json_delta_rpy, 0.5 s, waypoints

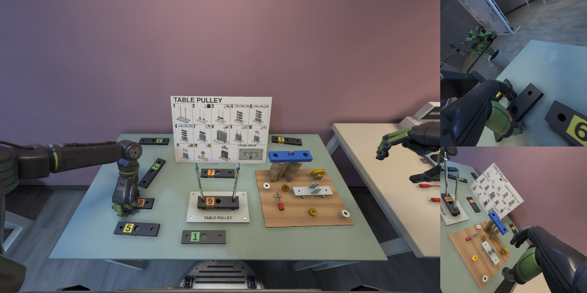R 309 -399 336, 1 1 -100, 91 42 1, 53, tips 15 13 124, 23 80 125, 6 81 125, -10 41 66, -22 39 59. L 355 342 15, -3 -3 -100, 97 -23 -2, 55, tips 15 -12 125, 24 -82 126, 7 -82 126, -10 -40 66, -22 -39 59. Base. Head 0 49. Camera 99 -1 637, 66 0 -75, 0 -100 0

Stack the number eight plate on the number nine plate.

{"right": {"position": {"x": -0.3, "y": -0.2, "z": -0.4}, "thumb": {"thumb_x": -0.1, "thumb_y": 0.2, "thumb_z": 0.0}, "index": {"index_x": 0.0, "index_y": -0.2, "index_z": 0.0}, "middle": {"middle_x": 0.2, "middle_y": 0.4, "middle_z": -0.3}, "ring": {"ring_x": 0.0, "ring_y": -0.7, "ring_z": -0.6}, "little": {"little_x": 0.2, "little_y": 0.0, "little_z": 0.0}}, "left": {"position": {"x": -1.0, "y": 0.2, "z": -2.4}, "rotation": {"roll": 0.0, "pitch": -0.2, "yaw": -0.5}, "grip": 0.47, "thumb": {"thumb_x": 0.4, "thumb_y": -4.7, "thumb_z": 0.0}, "index": {"index_x": 0.0, "index_y": 5.0, "index_z": 0.0}, "middle": {"middle_x": 0.0, "middle_y": 5.0, "middle_z": 0.0}, "ring": {"ring_x": -0.1, "ring_y": 0.3, "ring_z": -0.5}, "little": {"little_x": 0.2, "little_y": 0.2, "little_z": 0.0}}, "base": {"forward": 0.1, "left": 0.0, "turn_left": 0.0}}
